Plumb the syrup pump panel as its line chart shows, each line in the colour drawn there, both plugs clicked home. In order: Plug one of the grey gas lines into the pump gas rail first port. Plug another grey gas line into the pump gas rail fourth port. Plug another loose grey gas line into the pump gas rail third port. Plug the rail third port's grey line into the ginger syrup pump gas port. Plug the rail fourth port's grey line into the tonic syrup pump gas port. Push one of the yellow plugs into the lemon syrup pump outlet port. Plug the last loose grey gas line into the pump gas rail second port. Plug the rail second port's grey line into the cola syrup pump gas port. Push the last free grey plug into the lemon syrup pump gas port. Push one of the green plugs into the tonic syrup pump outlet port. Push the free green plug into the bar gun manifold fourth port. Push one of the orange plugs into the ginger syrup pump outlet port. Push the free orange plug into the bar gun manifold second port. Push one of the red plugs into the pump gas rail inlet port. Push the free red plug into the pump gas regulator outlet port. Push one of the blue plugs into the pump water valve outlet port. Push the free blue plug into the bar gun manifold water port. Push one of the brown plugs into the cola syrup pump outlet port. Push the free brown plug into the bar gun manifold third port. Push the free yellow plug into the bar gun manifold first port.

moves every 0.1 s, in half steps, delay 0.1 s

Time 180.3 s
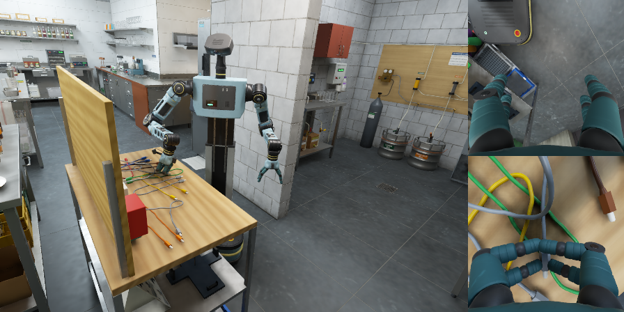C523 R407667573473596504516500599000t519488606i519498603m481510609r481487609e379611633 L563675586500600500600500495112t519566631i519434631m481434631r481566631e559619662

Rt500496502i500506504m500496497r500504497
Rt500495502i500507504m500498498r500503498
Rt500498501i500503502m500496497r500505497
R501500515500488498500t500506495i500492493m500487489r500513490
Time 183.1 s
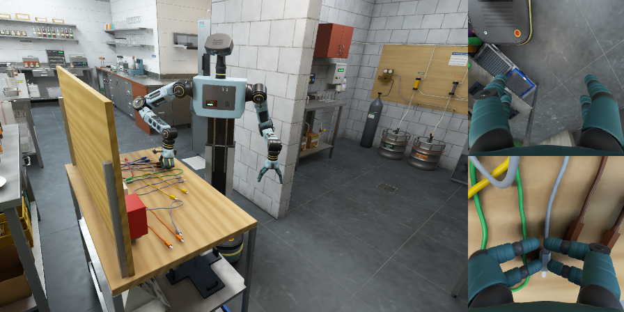C523 R405670594486599491445500583004t519485608i519504608m481509608r481487609e360588646 L563675586500600500600500495112t519566631i519434631m481434631r481566631e559619662

Ri500498500
Rt500501500m500499500
Rt500498500i500505501m500502500r500499499
Rt500493501i500515502m500510501r500494500
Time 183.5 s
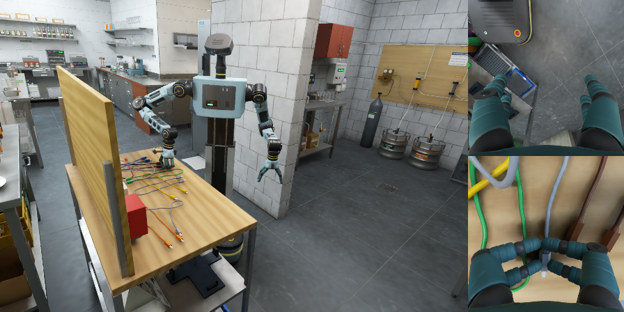C523 R405670594486599491445500583000t519486608i519502608m481509608r481487609e360588646 L563675586500600500600500495112t519566631i519434631m481434631r481566631e559619662

Rt500490501i500521502m500514501r500490501
Ri500517501m500512501r500490501
Rr500494500
R502498500
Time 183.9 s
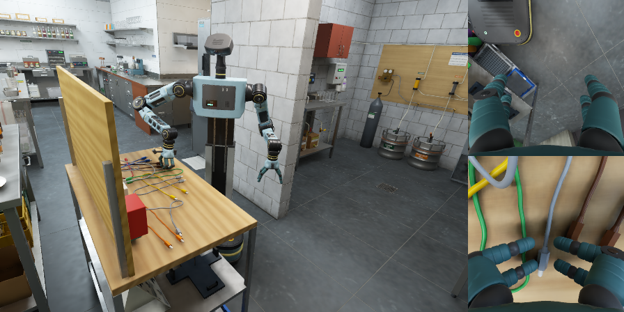C523 R405671594486599491445500583026t519478609i519520610m481521609r481479609e360588646 L563675586500600500600500495112t519566631i519434631m481434631r481566631e559619662

hold
hold
hold
hold
